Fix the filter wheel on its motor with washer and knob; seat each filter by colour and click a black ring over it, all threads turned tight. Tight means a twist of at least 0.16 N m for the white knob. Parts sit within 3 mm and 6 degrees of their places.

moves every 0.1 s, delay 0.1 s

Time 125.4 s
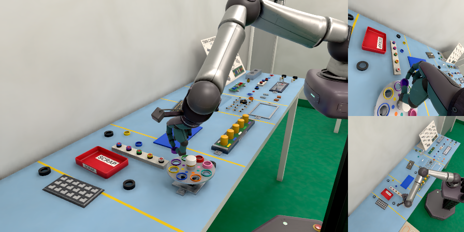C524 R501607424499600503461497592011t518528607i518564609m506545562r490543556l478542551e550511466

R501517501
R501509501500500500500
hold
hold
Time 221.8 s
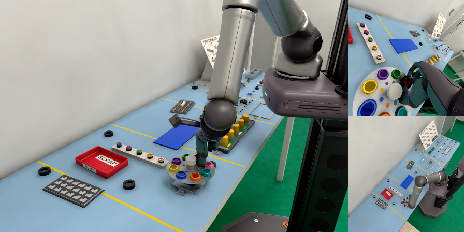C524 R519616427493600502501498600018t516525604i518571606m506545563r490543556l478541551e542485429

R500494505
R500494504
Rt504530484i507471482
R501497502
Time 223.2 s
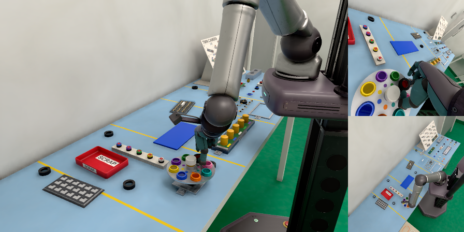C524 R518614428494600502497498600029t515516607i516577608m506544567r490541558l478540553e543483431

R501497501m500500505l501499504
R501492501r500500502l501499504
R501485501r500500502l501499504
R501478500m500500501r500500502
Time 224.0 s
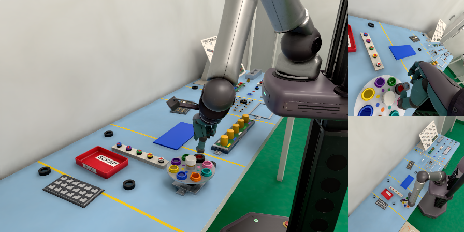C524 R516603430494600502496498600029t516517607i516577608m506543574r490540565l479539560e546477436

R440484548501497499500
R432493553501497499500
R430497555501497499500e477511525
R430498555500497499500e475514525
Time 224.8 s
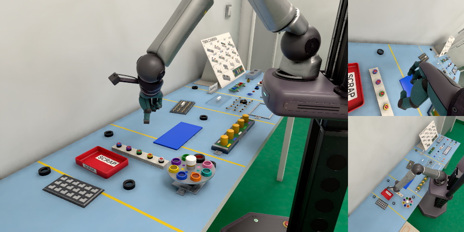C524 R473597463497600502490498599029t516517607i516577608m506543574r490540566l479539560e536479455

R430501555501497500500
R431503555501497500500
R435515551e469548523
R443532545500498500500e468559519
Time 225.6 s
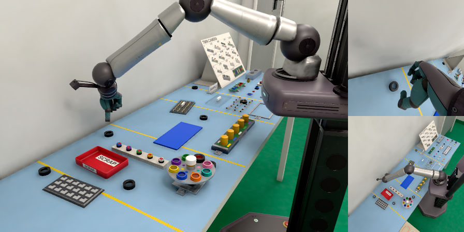C524 R436613493500600503485497599029t516517607i516577608m506543574r490540566l479539560e516508470

R499524500
hold
hold
hold
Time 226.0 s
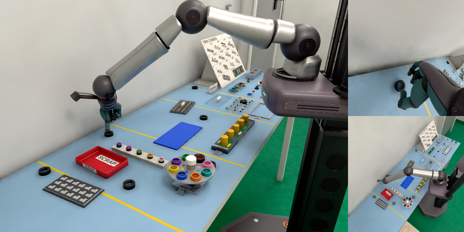C524 R435621494499600503485497599029t516517607i516577608m506543574r490540566l479539560e514517471

R501499500500500500500
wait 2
R502509500
R502518500
R502522500
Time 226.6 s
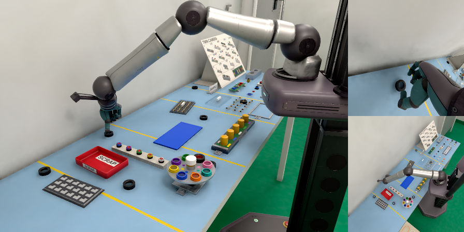C524 R435622493499600503485497599029t516517607i516577608m506543574r490540566l479539560e514518471

R502519500
R502511501
hold
R501501501
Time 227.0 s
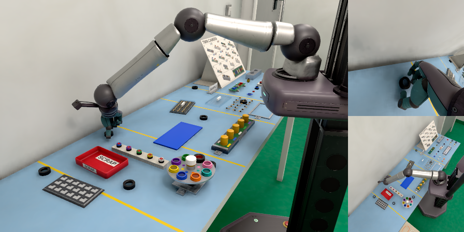C524 R436628493500600503485497599029t516517607i516577608m506543574r490540566l479539560e513523470

hold
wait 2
Rt501506499i500495500
hold
Ri501495500
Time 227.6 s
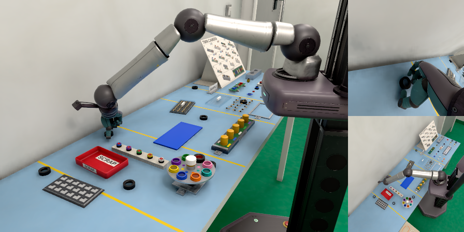C524 R436629493499600503485497599025t516519607i516575608m506543574r490540566l479539560e513523470

Rt500502500i500495500
Ri501495500
Rt500499500i501495500
Rt500496500i501495500
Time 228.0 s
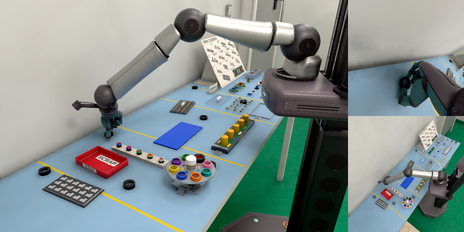C524 R436629493499600503485497599019t517523606i517569608m506543574r490540566l479539560e513523470

Rt500501499i500499499
Rt500505499i500498499m500500498r500500498l500501498
Ri500499499m500500497r500500497
R501496501t500505499i500497499m500500497l501500497
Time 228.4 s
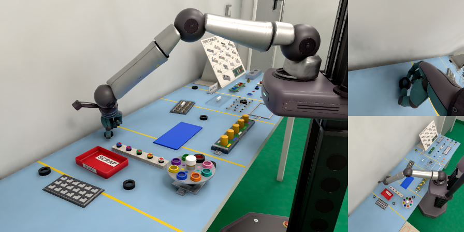C524 R436628493499600503485497599018t517523606i517568607m506543573r490540565l479539559e513523470

R501491501i501495498m500500497r500500497l501500498
R501482501t501505499i501493498m500500497l500500498e502488498
R501474501t501506498m500500497r500501497l500501498e504481498
R502464500i501492497m500500497l500501498
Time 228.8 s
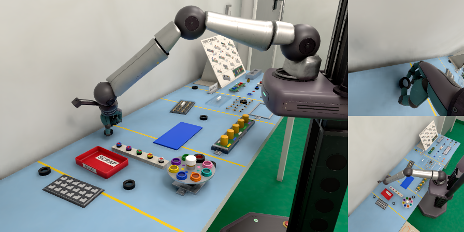C524 R435625493499600503485496599017t517523607i517568608m506544569r490540562l479539556e513521471

R504454498t500508497i501491497m500500497r500501498l500501498
R511445492500502500500
R522439483500504500500t500509497i502490496m500501498r500501498l500501498
R537445470500507500500e522447485
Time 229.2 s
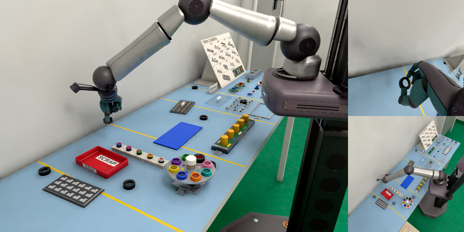C524 R437610492499600503486496599017t517524607i517568608m506544566r490541559l478541554e516510470

R550460460500510500500t501510496i502489495m500501498r500501498l500501498e524452478
R559477452500512499500e524461473
R563490449500513499500m500500498r500501498e521470473
R565497447500514499500e520476473
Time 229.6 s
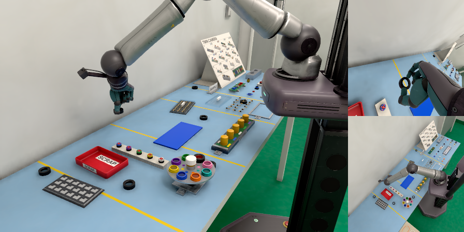C524 R452598478499600503497496600018t517524607i517568608m506545564r490542557l478542552e524493464

R566499447500514499500e519480474
R566500446500514499500e519483474
R566500446500514499500e518485475
R566501446500514499500e517488475
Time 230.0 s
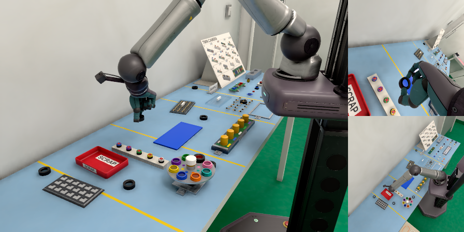C524 R473597460500600504512496599018t517524607i517568608m506545563r490543556l478542551e530485455

R566501446500514500500e517490476
R565502447500513500500e516493476
R565504447500513499500e514496476
R558511453499512499500e506503481
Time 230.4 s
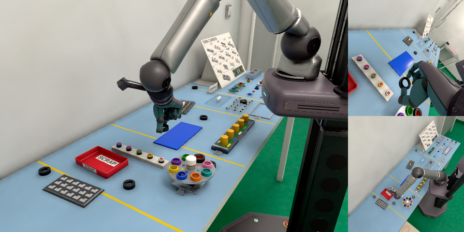C524 R494598442500600504527496596018t517524607i517568608m506545563r490543556l478542551e536481447

R547520462499510499500e496512487
R531527476e489518491
R517528487
R507525495500502500500
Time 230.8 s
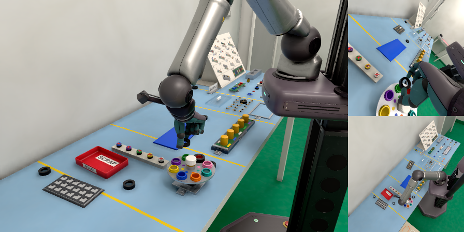C524 R508604430501600503537497593018t517524607i517568608m506545563r490543556l478542551e537483442

R503520499500501500500
R501514501
R501507501
R501503501
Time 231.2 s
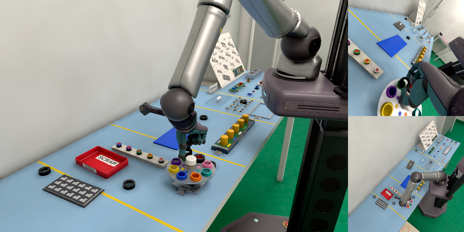C524 R509611429501600503538496593018t517524607i517568608m506545563r490543556l478542551e534488440

hold
hold
hold
R502502502t500513495i503487494m500500501
R502505502t501522490i504479488r500500501
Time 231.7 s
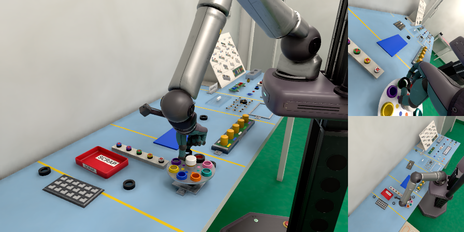C524 R509611429501600503537496593018t517524607i517568608m506545563r490543556l478542551e533489440

R502508502t502526487i505476485
R501509501t503527487i502475484
R501511501t505527487i499474484
R502513501t505528486
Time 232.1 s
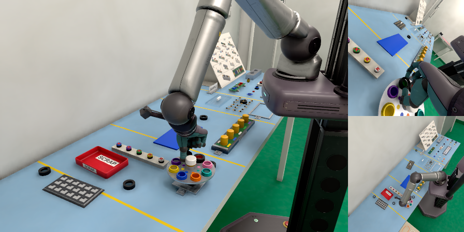C524 R509613429501600503538496593017t515524607i519568608m506545564r490543557l478542551e532490439

R502515501t505529484i505473483
R501518501
R501518501
R502515502
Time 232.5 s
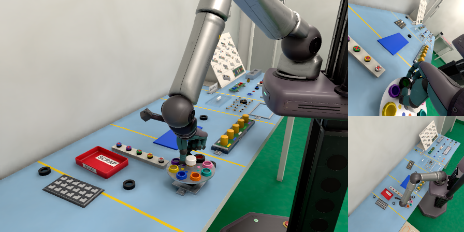C524 R509615429501600503537497593018t515525605i517570607m506545564r490543557l478542551e531492439

R502507503t505528489i506469484m500500499r499500499
R502498503
R501493503
R501491503
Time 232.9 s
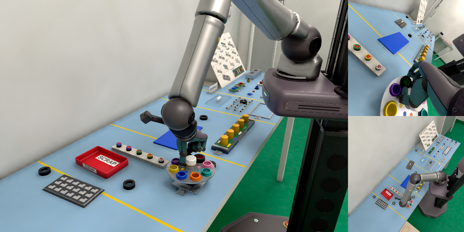C524 R509616429501600503537497593017t516526605i517571607m506545563r490543556l478542551e531493439

R501492502t504529485i506470482
hold
Rt504531482
hold
